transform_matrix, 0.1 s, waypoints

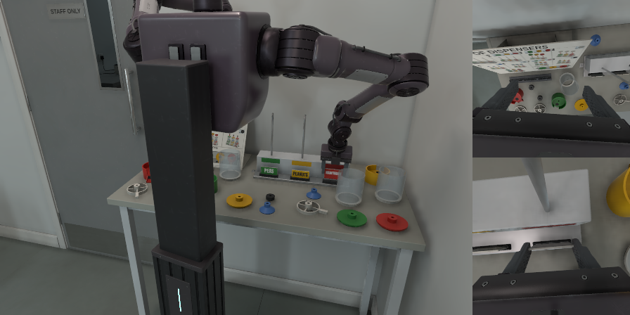R 516 -272 927, 33 6 -94, 18 -98 0, 69. L 558 248 1259, 0 0 -100, 0 -100 0, 110. Base. Camera -695 -445 1491, 82 41 -39, 44 -90 -2
right matrix: 0.926 0.177 0.332 0.516 0.167 -0.984 0.060 -0.272 0.337 -0.001 -0.941 0.927; gripper: 0.069
left matrix: 1.000 -0.001 -0.001 0.558 -0.001 -1.000 -0.002 0.248 -0.001 0.002 -1.000 1.259; gripper: 0.110
base: 0.000 0.000 0.000

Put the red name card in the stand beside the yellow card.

right matrix: 0.923 0.177 0.341 0.514 0.166 -0.984 0.060 -0.271 0.346 0.001 -0.938 0.922; gripper: 0.066
left matrix: 1.000 0.000 -0.005 0.558 0.000 -1.000 -0.004 0.248 -0.005 0.004 -1.000 1.260
